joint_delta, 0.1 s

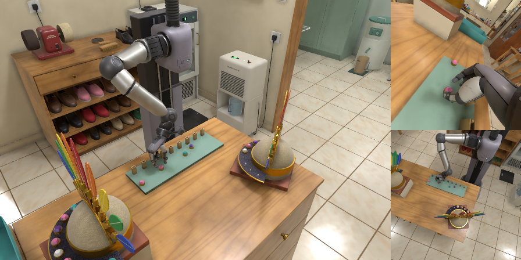R joints 111 69 25 116 39 75 -8, 397 -385 49, 34 -4 -94, -14 -99 0, 17, tips 13 18 105, 13 60 105, 6 37 62, -9 34 56. Torso joints 769. Base. Camera 1130 -860 839, -60 55 -58, 68 73 -1

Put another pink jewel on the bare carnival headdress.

R485490502493498494511499t500500500i500500500m500500500r500500500 B500500500
